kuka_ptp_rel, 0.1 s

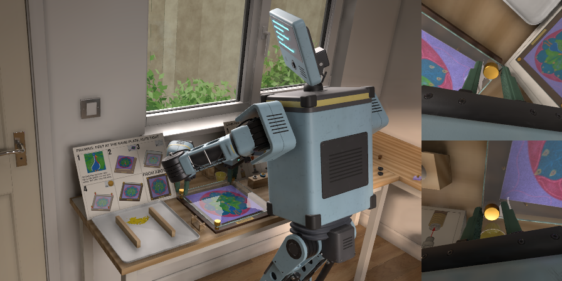R joints 58 1 -56 70 35 -95 30, 480 -7 47, 1 0 -100, -36 93 0, 34. L joints 63 42 -66 87 60 -82 -26, 480 277 48, 0 0 -100, 92 39 0, 35. Torso joints 484. Base. Camera -1055 1233 1051, 75 -54 -38, -55 -83 8

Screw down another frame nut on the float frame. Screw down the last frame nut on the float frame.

R: PTP_REL {A1 1.12, A2 0.76, A3 -2.06, A4 0.12, A5 2.07, A6 1.04, A7 -10.93}
L: PTP_REL {A1 -1.21, A2 -0.51, A3 2.01, A4 -0.06, A5 -1.01, A6 -0.97, A7 11.34}
